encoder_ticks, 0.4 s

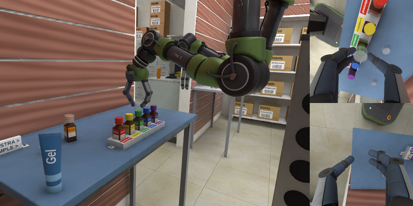R joints -13 3 113 -37 -104 -115, 478 -182 945, -3 6 -100, -42 90 7, 34, tips 0 -26 145, 12 25 147, -12 25 147. L joints -4 -13 124 -18 -79 -151, 419 229 915, -5 -2 -100, 89 45 -5, 23, tips 0 20 144, 12 -21 146, -12 -20 146. Torso joints 686. Base. Camera -155 765 1091, 66 -72 -22, -73 -68 4
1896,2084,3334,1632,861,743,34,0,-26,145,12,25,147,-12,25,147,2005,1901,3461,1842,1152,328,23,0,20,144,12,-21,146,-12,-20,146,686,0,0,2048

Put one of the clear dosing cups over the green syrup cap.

1896,2084,3334,1632,861,743,34,0,-26,145,12,26,146,-12,25,147,2003,1898,3438,1839,1176,337,9,0,10,141,12,-11,144,-12,-11,144,686,0,0,2048
